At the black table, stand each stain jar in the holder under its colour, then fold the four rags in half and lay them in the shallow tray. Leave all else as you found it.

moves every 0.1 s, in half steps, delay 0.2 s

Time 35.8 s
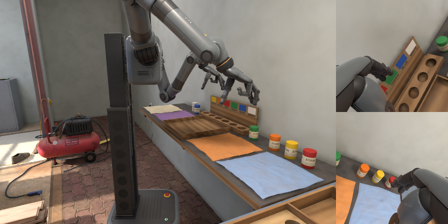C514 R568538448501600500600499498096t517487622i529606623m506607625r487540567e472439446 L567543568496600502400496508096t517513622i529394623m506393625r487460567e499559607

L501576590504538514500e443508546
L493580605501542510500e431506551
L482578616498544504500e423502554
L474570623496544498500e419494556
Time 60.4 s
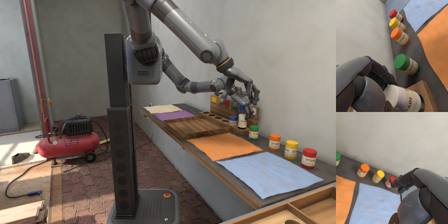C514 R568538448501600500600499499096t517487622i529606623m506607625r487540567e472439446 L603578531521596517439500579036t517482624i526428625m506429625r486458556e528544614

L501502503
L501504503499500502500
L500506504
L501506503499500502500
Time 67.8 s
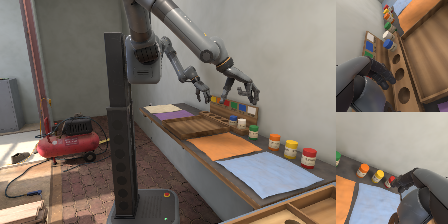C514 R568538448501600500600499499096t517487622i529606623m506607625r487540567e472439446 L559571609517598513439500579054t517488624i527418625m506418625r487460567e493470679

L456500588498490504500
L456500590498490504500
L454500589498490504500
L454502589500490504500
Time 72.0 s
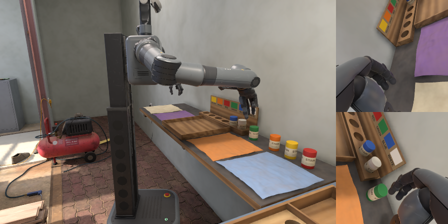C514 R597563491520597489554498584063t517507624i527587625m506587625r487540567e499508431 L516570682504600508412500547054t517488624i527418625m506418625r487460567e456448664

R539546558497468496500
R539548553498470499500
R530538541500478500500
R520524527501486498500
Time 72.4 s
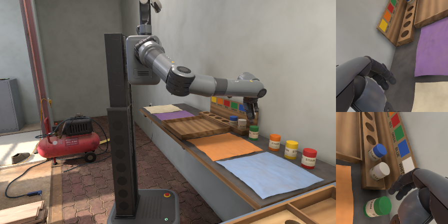C514 R605573503524597492532500595063t517507624i527587625m506587625r487540567e512518441 L516570682504600508412500547054t517488624i527418625m506418625r487460567e456448664

R509512512
hold
R498498499500500500500
hold
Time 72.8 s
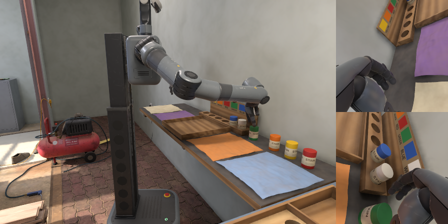C514 R609578508525597494523500597063t517507624i527587625m506587625r487540567e518523448 L516570682504600508412500547054t517488624i527418625m506418625r487460567e456448664

hold
R504504500
R509510500
R512516500
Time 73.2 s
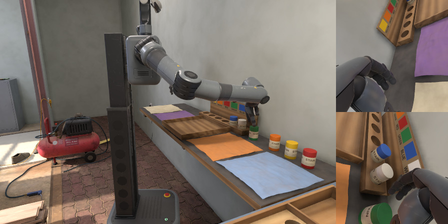C514 R609578508525597494523500597063t517507624i527587625m506587625r487540567e518523448 L516570682504600508412500547054t517488624i527418625m506418625r487460567e456448664

R512522500
R507528499
R502528501
R498522499
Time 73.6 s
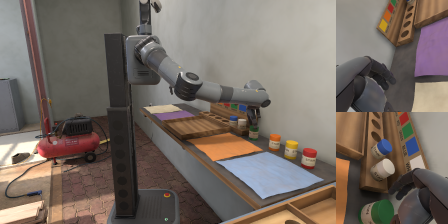C514 R612582508525597494523500597063t517507624i527587625m506587625r487540567e519524450 L516570682504600508412500547054t517488624i527418625m506418625r487460567e456448664

R498514499
R500508500
hold
hold
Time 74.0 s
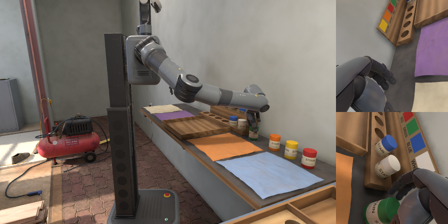C514 R611586508525597494523500597063t517507624i527587625m506587625r487540567e519526452 L516570682504600508412500547054t517488624i527418625m506418625r487460567e456448664

hold
Rt500504500i500495500m500495500
hold
Rm500495500
Rt500504500i500495500m500495500
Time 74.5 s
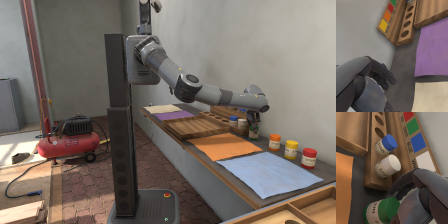C514 R612586508525597494523500597060t517508624i527584625m506585625r487540567e519527452 L516570682504600508412500547054t517488624i527418625m506418625r487460567e456448664

Rt500504500i500495500m500495500
Ri500495500m500495500
Rt500504500i500495500m500495500
Rt500504500i500495500m500495500
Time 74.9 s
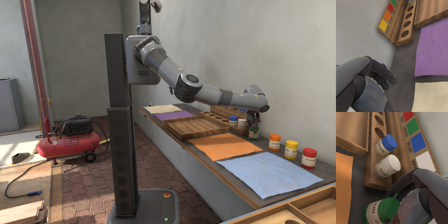C514 R612586508525597494523500597049t517513624i526578625m506579625r487540567e519527452 L516570682504600508412500547054t517488624i527418625m506418625r487460567e456448664

Rt500504500i499495500m500495500
Rt500504500i499495500m500495500
Rt500505500i500499500m500495500
Rt500502500i500498500m500499500
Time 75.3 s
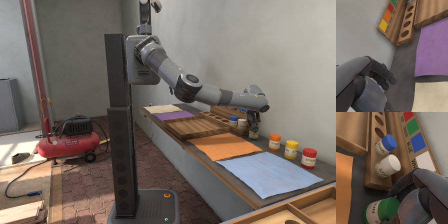C514 R612586508525597494523500597040t517516624i526573625m506573625r487540567e519526452 L516570682504600508412500547054t517488624i527418625m506418625r487460567e456448664

Rt500509499i500495499m500497499r500500498
Rt501516497i499491498m500493497r500500497
Rt501519496i499490498m500491497
Rt502520496i499489498m500490497r500500497
Rr500500497
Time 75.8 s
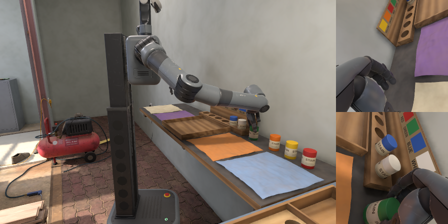C514 R612586508525597494523500597037t517518624i526572625m506571625r487540565e519526452 L516570682504600508412500547054t517488624i527418625m506418625r487460567e456448664

Rr500500497
Rr500500497
hold
Rr500500497
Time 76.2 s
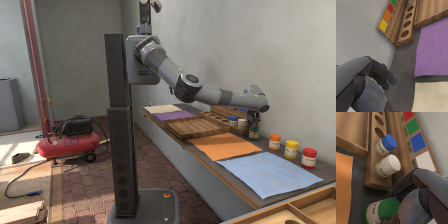C514 R612586508525597494523500597036t517518624i526571625m506571625r487540561e519526452 L516570682504600508412500547054t517488624i527418625m506418625r487460567e456448664

R500492500
R498474499
R498452499r500501498
R496430500
R487420507500498500500
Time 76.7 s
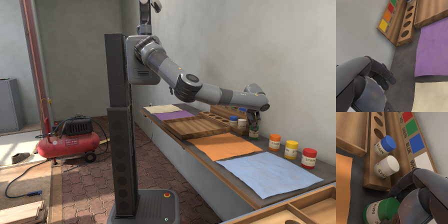C514 R612584508525597494523500597036t517518624i526571625m506571625r487540558e519525451 L516570682504600508412500547054t517488624i527418625m506418625r487460567e456448664

R475424521500496500500r500502499
R470440538500492500500
R468462558499486502500
R470480572499480502500
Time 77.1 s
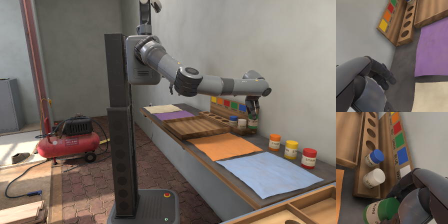C514 R609568510526596494521500598036t517518624i526571625m506571625r487541557e519519446 L516570682504600508412500547054t517488624i527418625m506418625r487460567e456448664

R470490579502480501500
R472494580502482501500
R471494578500482500500
R471496578500482500500
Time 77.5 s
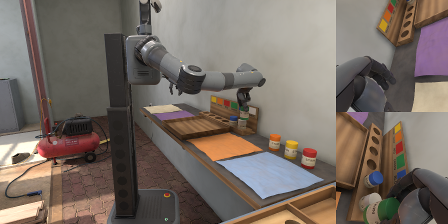C514 R602563525526597498509500600036t517518624i526571625m506571625r486543556e523518449 L516570682504600508412500547054t517488624i527418625m506418625r487460567e456448664

R472496580500482500500
R474498581500486500500
R476502581500490500500
R481508581
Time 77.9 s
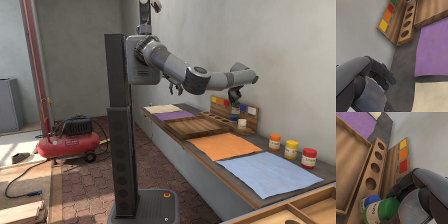C514 R596562543526597501495501600036t517518624i526571625m506571625r486543556e529520456 L516570682504600508412500547054t517488624i527418625m506418625r487460567e456448664

R485516578503496499500
R487532566
R492556544
R495564522500500500500
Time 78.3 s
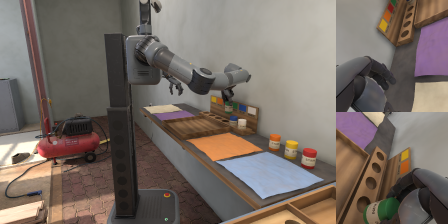C514 R592564561526597502490500599036t517518624i526571625m506571625r486543556e535522466 L516570682504600508412500547054t517488624i527418625m506418625r487460567e456448664

R496548507
R498528499
R501512498
hold
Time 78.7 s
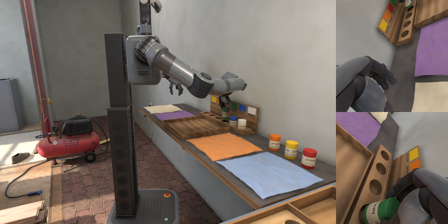C514 R590576567525597503489500599036t517518624i526571625m506571625r486543556e534526471 L516570682504600508412500547054t517488624i527418625m506418625r487460567e456448664

hold
hold
R499502502
R500502504499500502500
R500502504
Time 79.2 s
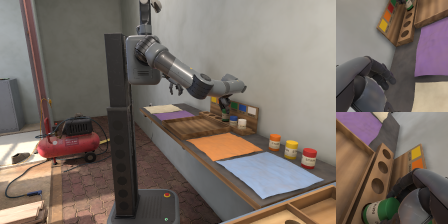C514 R590577567526597503489500599036t517518624i526571625m506571625r486543556e534527471 L516570682504600508412500547054t517488624i527418625m506418625r487460567e456448664

Rt503520496
hold
hold
R499502497
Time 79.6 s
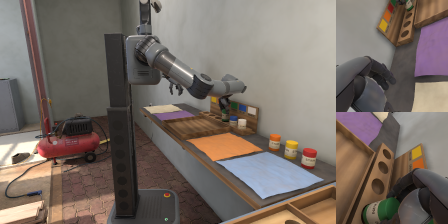C514 R590578568525597502489500599036t517518624i526571625m506571625r486543556e534527472 L516570682504600508412500547054t517488624i527418625m506418625r487460567e456448664

R499506497
R498508499
R500510500
R500510500
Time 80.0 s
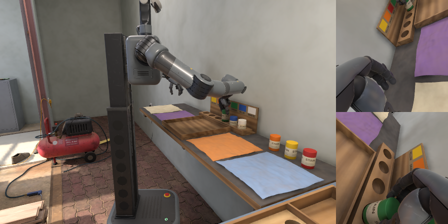C514 R590579567525597502489500599036t518518624i526571625m506570624r486543556e534527472 L516570682504600508412500547054t517488624i527418625m506418625r487460567e456448664

R500510500
R498512499
R498512499
R500510500
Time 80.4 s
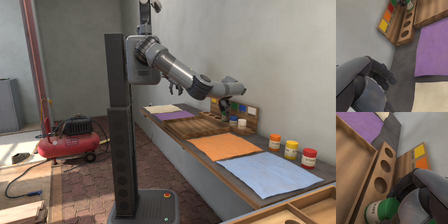C514 R590581568525597502489500599036t518518624i526571625m506570624r486543556e534528473 L516570682504600508412500547054t517488624i527418625m506418625r487460567e456448664

R500510500
R500508500
R500504500
hold
